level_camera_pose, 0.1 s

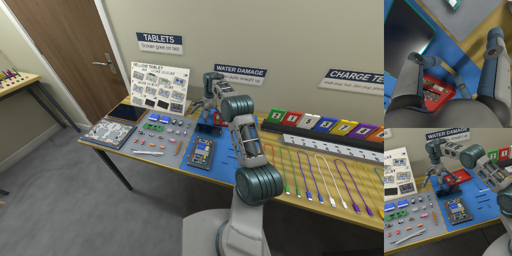R 100 610 698, 0 100 0, 31 0 95, 48, tips 0 -33 157, 111 0 149, 0 34 157, -111 0 149. Base. Camera 632, 0 72 70, 100 0 0
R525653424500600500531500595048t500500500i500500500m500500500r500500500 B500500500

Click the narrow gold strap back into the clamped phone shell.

R525649423500600500528500596033t500510496i495500504m500484494r505500504
